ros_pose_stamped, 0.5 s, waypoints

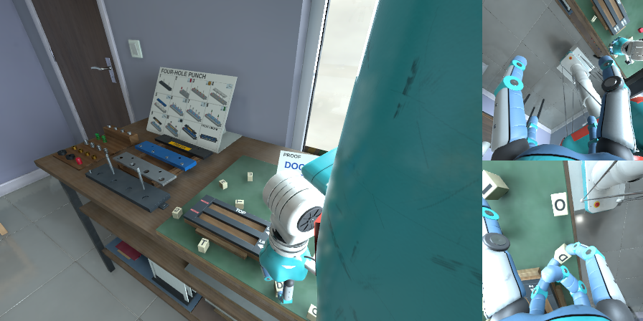R 171 -315 43, 0 -2 -100, 84 54 -1, 73, tips 0 -104 100, 16 0 125, 0 -17 79, -16 0 125. L 348 -67 477, 0 0 -100, 0 -100 0, 126, tips 0 73 123, 73 0 123, 0 -73 123, -73 0 123. Base. Head -60 32. Camera 120 -78 466, 42 -73 -53, -87 -50 0
right_pose: {position: {x: 0.1712, y: -0.3150, z: 0.0434}, orientation: {x: 0.478, y: 0.878, z: -0.007, w: 0.006}}
right_gripper: {position: 0.0729}
right_thumb: {thumb_x: 0.0000, thumb_y: -0.1037, thumb_z: 0.1005}
right_index: {index_x: 0.0163, index_y: 0.0000, index_z: 0.1245}
right_middle: {middle_x: 0.0000, middle_y: -0.0174, middle_z: 0.0793}
right_ring: {ring_x: -0.0162, ring_y: 0.0000, ring_z: 0.1246}
left_pose: {position: {x: 0.3478, y: -0.0667, z: 0.4774}, orientation: {x: -1.000, y: 0.000, z: 0.001, w: 0.000}}
left_gripper: {position: 0.1261}
left_thumb: {thumb_x: 0.0000, thumb_y: 0.0727, thumb_z: 0.1231}
left_index: {index_x: 0.0728, index_y: 0.0000, index_z: 0.1231}
left_middle: {middle_x: 0.0000, middle_y: -0.0728, middle_z: 0.1231}
left_ring: {ring_x: -0.0728, ring_y: 0.0000, ring_z: 0.1231}
base: {forward: 0.0000, left: 0.0000, turn_left: 0.000}
head: {pan: -1.048, tilt: 0.560}

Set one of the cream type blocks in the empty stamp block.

right_pose: {position: {x: 0.1802, y: -0.3252, z: 0.0624}, orientation: {x: 0.369, y: 0.929, z: -0.006, w: 0.002}}
right_gripper: {position: 0.0726}
right_thumb: {thumb_x: 0.0000, thumb_y: -0.1047, thumb_z: 0.0988}
right_index: {index_x: 0.0088, index_y: 0.0000, index_z: 0.1214}
right_middle: {middle_x: 0.0000, middle_y: -0.0172, middle_z: 0.0797}
right_ring: {ring_x: -0.0088, ring_y: 0.0000, ring_z: 0.1214}
left_pose: {position: {x: 0.3478, y: -0.0668, z: 0.4774}, orientation: {x: -1.000, y: 0.000, z: 0.000, w: 0.000}}
base: {forward: -0.0001, left: 0.0000, turn_left: 0.000}
